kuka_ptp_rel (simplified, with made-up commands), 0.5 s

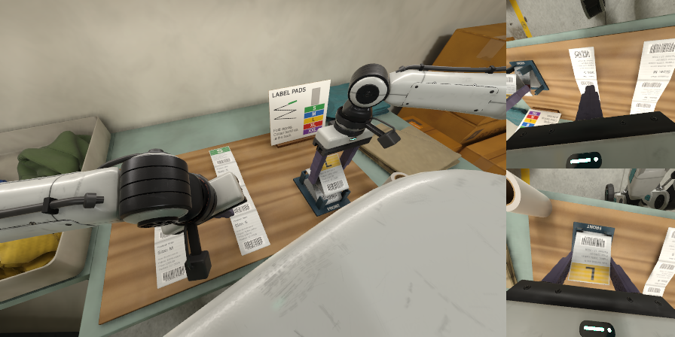R joints 61 97 -67 129 89 -84 46, 300 -406 86, 0 0 -100, 23 97 0, 78. L joints 91 8 -94 118 69 -73 102, 339 -108 111, 24 -34 -91, 23 93 -28, 0. Torso joints 337. Camera 135 -43 502, 55 -36 -76, -55 -83 0

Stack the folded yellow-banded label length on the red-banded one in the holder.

R: PTP_REL {A1 -3.06, A2 -0.81, A3 -2.81, A4 -0.55, A5 -3.73, A6 4.54, A7 0.55}
R: GRIP(75.0)
L: GRIP(0.1)
